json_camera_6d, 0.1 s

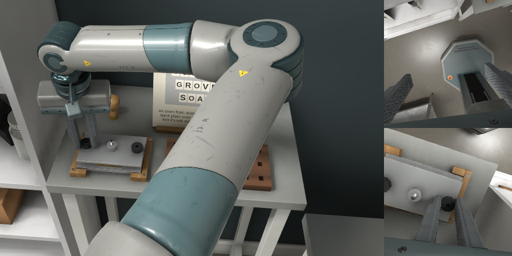R -231 30 872, -7 63 77, -99 3 -11, 23. L -444 -50 541, -6 70 72, 98 17 -9, 128. Camera 1611, 6 -69 -72
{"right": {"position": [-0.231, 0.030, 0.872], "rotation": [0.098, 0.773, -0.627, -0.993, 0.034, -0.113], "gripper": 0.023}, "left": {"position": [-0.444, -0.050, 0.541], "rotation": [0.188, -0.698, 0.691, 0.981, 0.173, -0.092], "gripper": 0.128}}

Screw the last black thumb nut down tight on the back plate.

{"right": {"position": [-0.231, 0.030, 0.873], "rotation": [0.090, 0.773, -0.628, -0.994, 0.028, -0.107], "gripper": 0.050}, "left": {"position": [-0.444, -0.050, 0.541], "rotation": [0.186, -0.698, 0.692, 0.981, 0.171, -0.091], "gripper": 0.128}}
